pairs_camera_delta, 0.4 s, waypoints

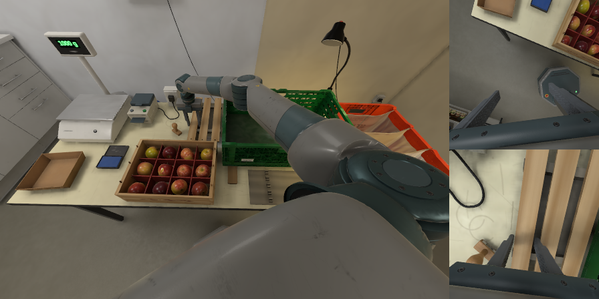R -185 -157 909, 0 58 81, 100 2 -1, 54. L -540 215 254, 0 58 81, 88 -39 28, 128. Base. Head -29 55. Camera 682, 0 -58 -82

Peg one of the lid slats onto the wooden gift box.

R: position x=-1 y=+0 z=+1 rotation rx=+0.0 ry=+0.1 rz=+0.0 grip=-18 | L: position x=+0 y=+0 z=+0 | base forward=+0 left=+0 turn_left=+0.0 | head pan=+0.0 tilt=-0.1
